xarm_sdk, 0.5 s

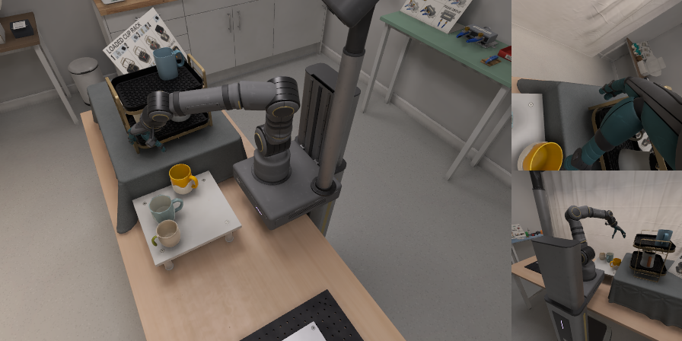R 440 -120 399, -12 -10 -99, 64 -77 0, 81, tips 13 -17 100, 18 96 101, 4 96 102. Base. Camera 496 692 1095, -32 -59 -74, -88 48 -1
arm.set_servo_cartesian([440.0, -120.3, 399.4, -179.9, 8.9, 40.1])
arm.set_gripper_position(850)
arm.move_thumb(12.6, -16.9, 99.7)
arm.move_index(18.0, 95.8, 100.8)
arm.move_middle(3.6, 95.9, 101.8)
base.move(0.0, 0.0, 0.0)

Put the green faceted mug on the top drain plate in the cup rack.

arm.set_servo_cartesian([469.9, -46.6, 285.7, -179.7, 0.7, 39.6])
arm.move_index(18.0, 95.5, 100.7)
arm.move_middle(3.6, 96.0, 101.8)
